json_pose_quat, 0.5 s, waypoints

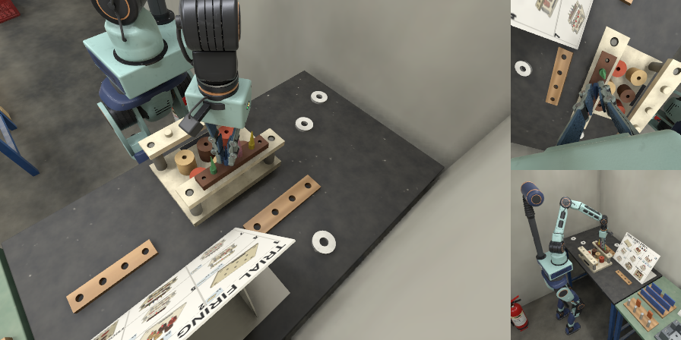R 473 -58 168, 0 -1 -100, -82 -57 0, 12. Base. Camera 751 -252 628, -38 39 -84, 69 73 3
{"arm": {"position": [0.473, -0.058, 0.168], "rotation": [0.004, 0.886, -0.464, 0.005], "gripper": 0.012}, "base": [0.000, 0.000, 0.000]}

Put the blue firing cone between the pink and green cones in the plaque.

{"arm": {"position": [0.473, -0.058, 0.162], "rotation": [0.003, 0.886, -0.464, 0.005], "gripper": 0.000}}
